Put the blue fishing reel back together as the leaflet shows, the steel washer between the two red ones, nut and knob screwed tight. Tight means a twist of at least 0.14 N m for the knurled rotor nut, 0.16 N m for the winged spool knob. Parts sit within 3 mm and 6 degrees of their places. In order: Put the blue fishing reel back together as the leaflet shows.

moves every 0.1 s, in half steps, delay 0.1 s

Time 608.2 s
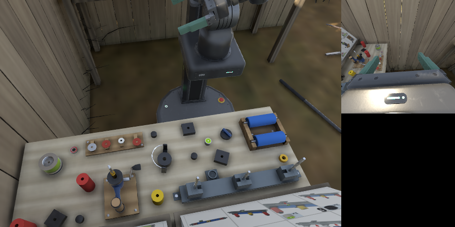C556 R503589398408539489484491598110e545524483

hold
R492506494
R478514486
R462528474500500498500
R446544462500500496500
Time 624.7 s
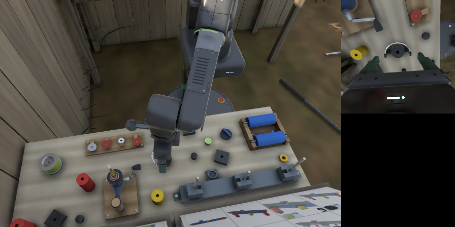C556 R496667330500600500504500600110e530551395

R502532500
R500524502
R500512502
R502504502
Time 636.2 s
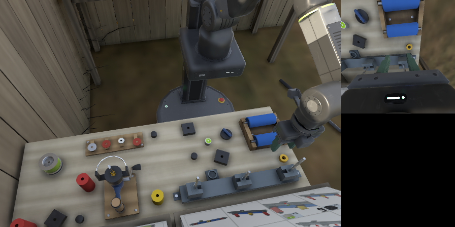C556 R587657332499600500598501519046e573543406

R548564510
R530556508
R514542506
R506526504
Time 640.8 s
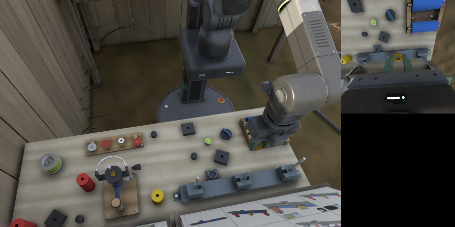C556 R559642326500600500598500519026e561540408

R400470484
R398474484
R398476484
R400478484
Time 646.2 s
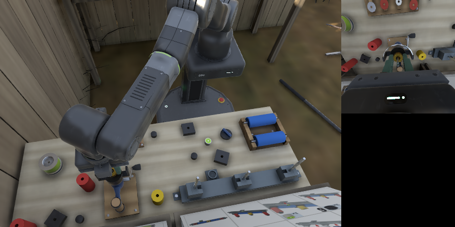C556 R462646308500600501598500519026e513570383

R502508502
hold
R502500502
hold
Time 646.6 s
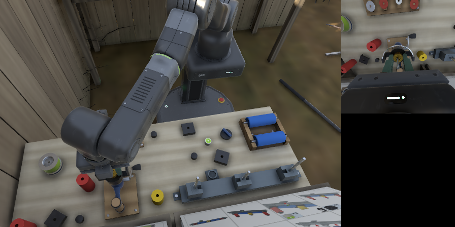C556 R462648308500600500598500519026e513571383

hold
R502500502500528500500
R502500502500558500500
R502500502498578500500
R502500502498592502500
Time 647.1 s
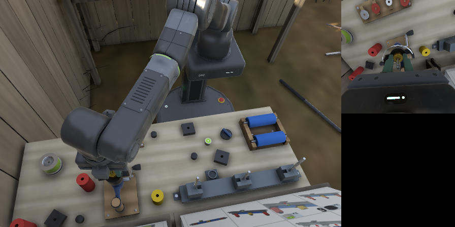C556 R462648308500600501599500490026e513571383

R502500502500598500500
R502500502500598500500
R502500502500598500500
R502500502500598500500
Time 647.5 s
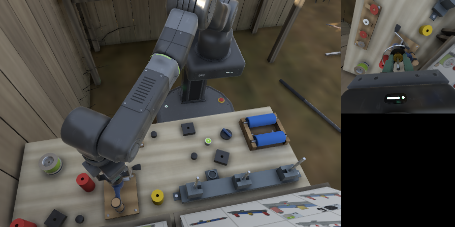C556 R462648308500600501573501432026e513571383

R502500502498598502500
R502500502498598502500
R502500502500598500500
R502500502500598500500
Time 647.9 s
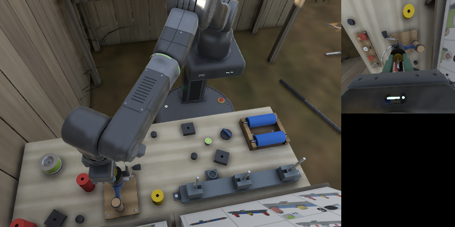C556 R462648308499600500506500400026e513570383

R502500502498598500500
R502500502498598500500
R502500502498598500500
R502498500498598502500
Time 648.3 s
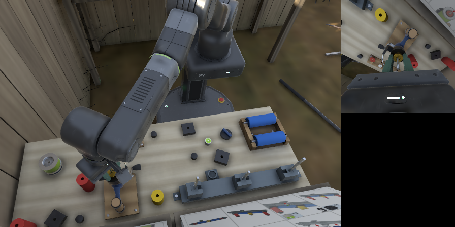C556 R462648308500600501429500430026e513571383

R502498500500598502500
R502498500498594502500
R502498500498578502500
R502498500498556500500
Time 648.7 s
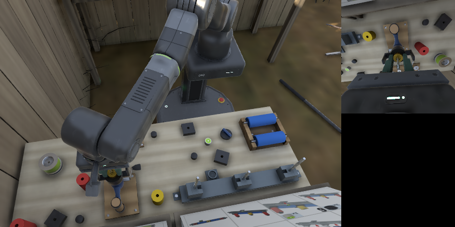C556 R462648308500600501400500494026e513571383

R502498500498530500500
hold
hold
R502498500500498500510
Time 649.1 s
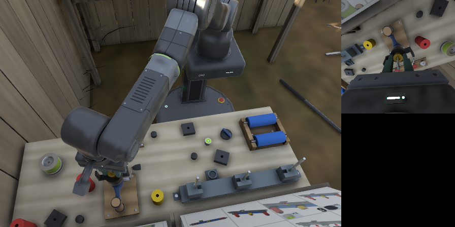C556 R462648308500600501401500514026e513571383

R502498500500498500509
hold
hold
hold
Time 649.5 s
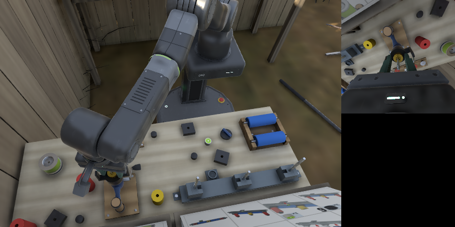C556 R462648308500600501401500514035e513571382

hold
R500496504498496502500
R500498504498472500500
R502498502500442500500
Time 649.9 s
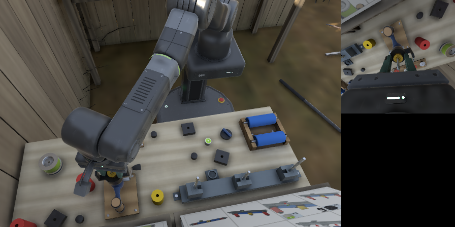C556 R462648308499600500400499509035e513571383

R502498502500418500500
R504498502500404500500
R502498504500398500500
R502498502502396500500
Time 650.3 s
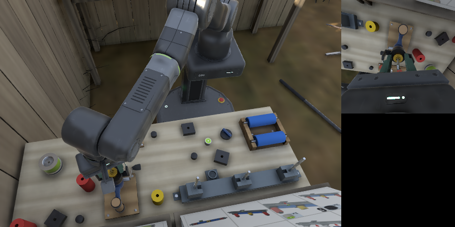C556 R462649308500600500415500447035e513570383

R500496502500396500500
R502498502500396500500
R502498504500398500500
R502498502500398500500
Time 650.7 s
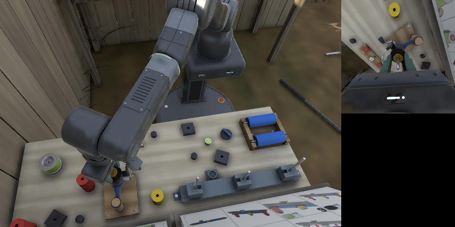C556 R462649308499600500479500402035e513570383

R500498502500396500500
R502498502502396500500
R502498502502396500500
R502498502500396500500
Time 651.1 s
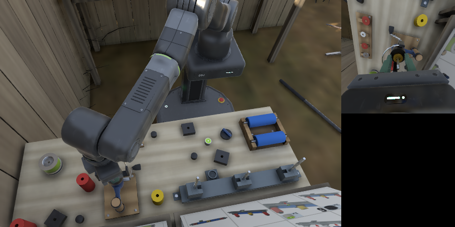C556 R462649308499600501556501417035e513571383

R502498504500398500500
R502496502500398500500
R502496502500396500500
R502498502502396500500
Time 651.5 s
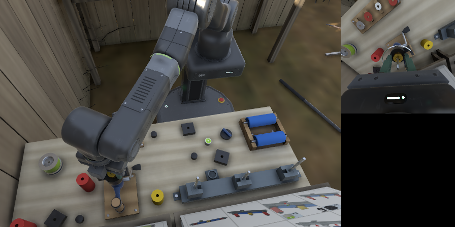C556 R462648308500600500598500482035e513570383

R502498502502396500500
R502498502500396500500
R502498504500396500500
R500498504500398500500
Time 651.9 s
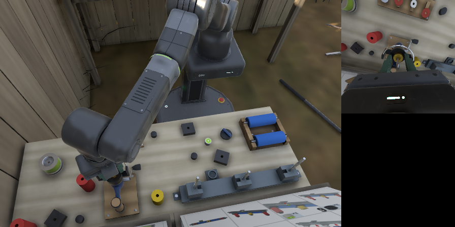C556 R462648308499600500581500558035e513571383

R502498502500398500500
R502498502500396500500
R502496502500396500500
R502498502500400500500
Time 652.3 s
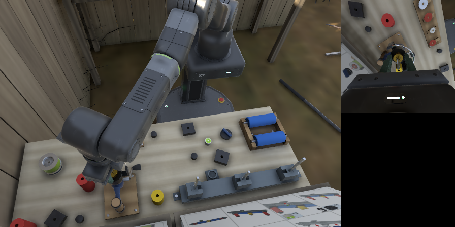C556 R462649308499600500515500599035e513570383

R502498502500418500500
R502498502500442500500
R500498502500470500500
hold
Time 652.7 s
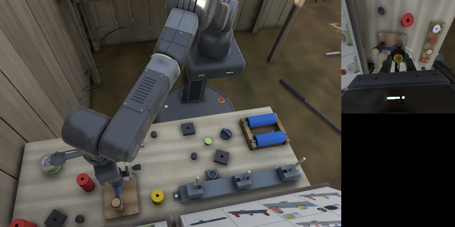C556 R462649308500600500461500592035e513571383

hold
R502496502500500500480
hold
hold
hold
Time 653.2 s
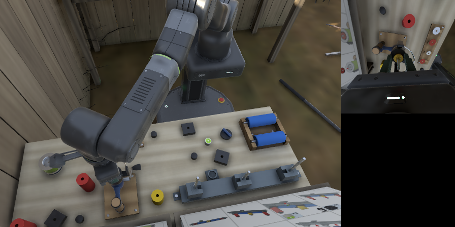C556 R461648308500600501460499591026e513571383

R504498502500506500500
R504498502500530500500
R504498502500556500500
R504498502498580500500
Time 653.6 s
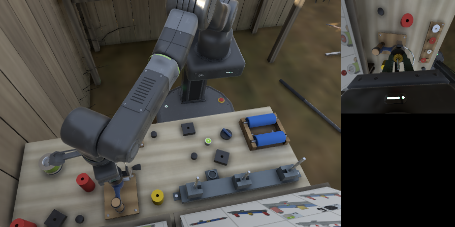C556 R461648308500600501469499595026e513571383

R502498502498598502500
R502500502500604500500
R504500502498604500500
R504498500498604500500
